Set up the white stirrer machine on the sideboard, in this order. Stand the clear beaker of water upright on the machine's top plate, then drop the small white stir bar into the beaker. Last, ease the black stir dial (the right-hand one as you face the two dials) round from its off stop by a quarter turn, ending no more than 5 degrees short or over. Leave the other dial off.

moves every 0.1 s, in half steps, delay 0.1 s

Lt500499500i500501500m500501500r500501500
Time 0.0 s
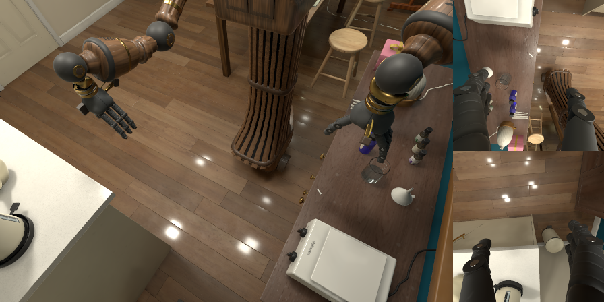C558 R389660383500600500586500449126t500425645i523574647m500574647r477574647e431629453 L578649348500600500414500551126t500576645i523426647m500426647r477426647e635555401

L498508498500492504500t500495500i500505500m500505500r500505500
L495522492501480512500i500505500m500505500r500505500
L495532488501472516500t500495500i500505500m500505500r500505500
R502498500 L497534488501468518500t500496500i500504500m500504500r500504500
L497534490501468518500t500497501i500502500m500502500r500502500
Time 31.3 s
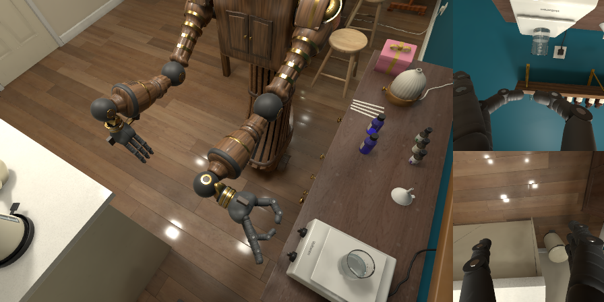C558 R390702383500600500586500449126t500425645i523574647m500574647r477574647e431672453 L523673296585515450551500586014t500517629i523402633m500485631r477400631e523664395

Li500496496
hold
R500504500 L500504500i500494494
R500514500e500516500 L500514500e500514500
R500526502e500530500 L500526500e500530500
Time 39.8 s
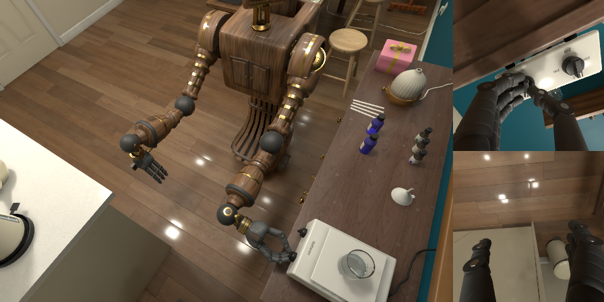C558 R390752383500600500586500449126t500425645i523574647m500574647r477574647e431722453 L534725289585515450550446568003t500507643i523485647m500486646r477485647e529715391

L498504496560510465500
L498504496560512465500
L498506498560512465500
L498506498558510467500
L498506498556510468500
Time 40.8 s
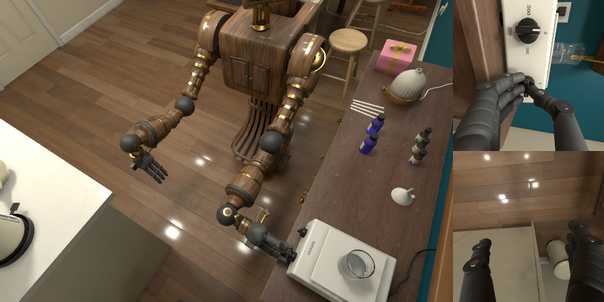C558 R389752383500600500586500449126t500425645i523574647m500574647r477574647e431722453 L533724289585514449510401488003t500507643i523485647m500487646r477485647e529715391

hold
Lt500499498m500498499
Lt500514499m500492499
Lt500511497m500493498
Lt500510496m500490500
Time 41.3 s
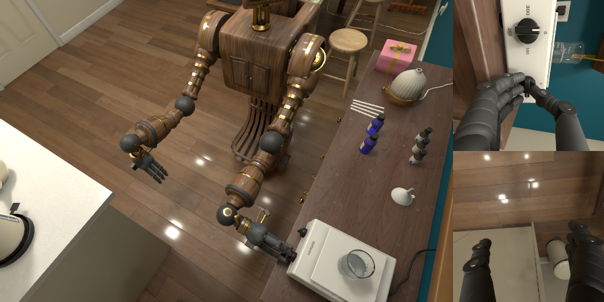C558 R390752383500600500586500449126t500425645i523574647m500574647r477574647e431722453 L533725289585515450509401487012t500513643i523485647m500483645r477485647e529715391

Lt500514500m500495501
L500498502t500509503m500498502
Lt500505504
hold
hold
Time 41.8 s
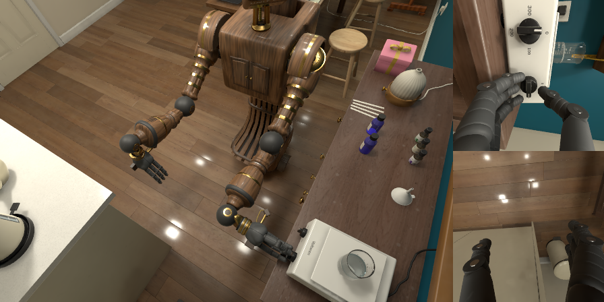C558 R389752383500600500586500449126t500425645i523574647m500574647r477574647e431722453 L533726289585515450509401487031t500525644i523485647m500477646r477485647e529715391

L498498502
L488496507
L475494514
L462490523
L454484530
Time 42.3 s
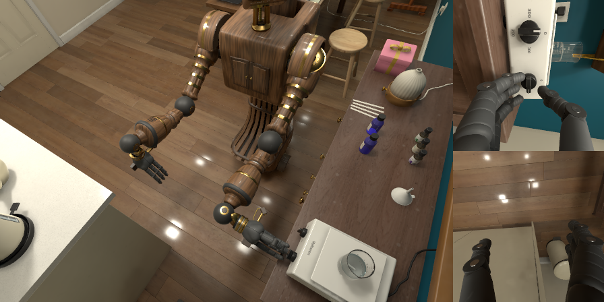C558 R390752383500600500586500449126t500425645i523574647m500574647r477574647e431722453 L529725291585515450509401487030t500525645i523485647m500477646r477485647e527714392

L450478530
L452474530
L456472527
L462472523
L467478521
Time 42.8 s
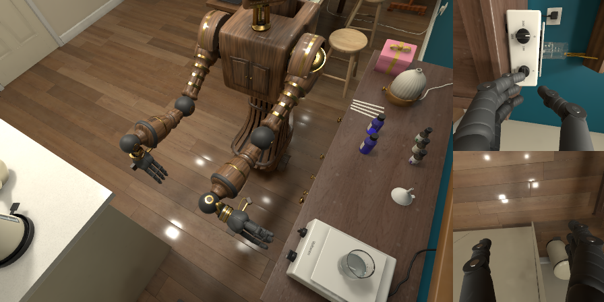C558 R389752383500600500586500449126t500425645i523574647m500574647r477574647e431722453 L517718299585515449509401487030t500525645i523485647m500477646r477485647e520712396

L475484516
L487490509
L496494502
hold
hold
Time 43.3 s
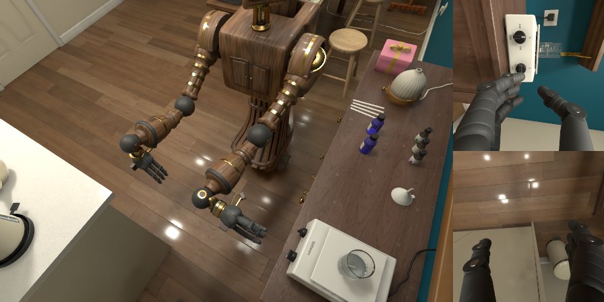C558 R389752383500600500586500449126t500425645i523574647m500574647r477574647e431722453 L512715301585515450509401487030t500525645i523485647m500477646r477485647e517710397

hold
hold
hold
hold
hold
